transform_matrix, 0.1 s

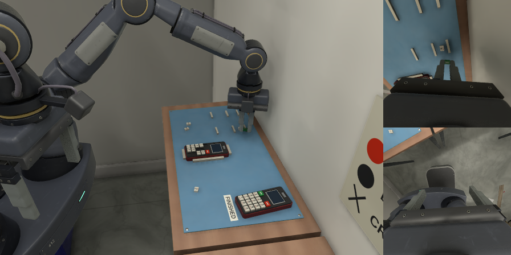R 285 -119 218, 0 0 -100, 0 -100 0, 110. L 584 338 34, 0 0 -100, 100 -3 0, 13. Base. Camera 559 -406 533, -15 81 -56, 99 17 -3
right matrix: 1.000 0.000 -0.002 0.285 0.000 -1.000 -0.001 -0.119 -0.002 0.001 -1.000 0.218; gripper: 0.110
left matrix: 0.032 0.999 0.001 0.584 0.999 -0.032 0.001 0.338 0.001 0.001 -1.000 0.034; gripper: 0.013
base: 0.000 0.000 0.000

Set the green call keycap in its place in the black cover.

right matrix: 1.000 0.000 -0.003 0.285 0.000 -1.000 -0.001 -0.120 -0.003 0.001 -1.000 0.218
left matrix: 0.239 0.971 0.001 0.565 0.971 -0.239 0.000 0.324 0.000 0.000 -1.000 0.049; gripper: 0.008
